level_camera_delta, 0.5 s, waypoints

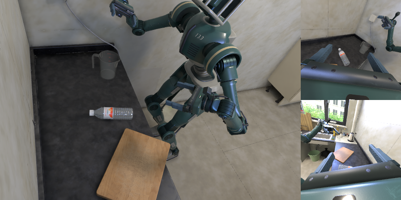R -24 560 1025, 17 7 -98, -89 -42 -18, 107. L 222 636 638, -87 23 45, 44 -8 89, 110. Camera 999, 14 73 67, 98 -19 0

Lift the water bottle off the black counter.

R509510437516506503493 L404627554496473471500
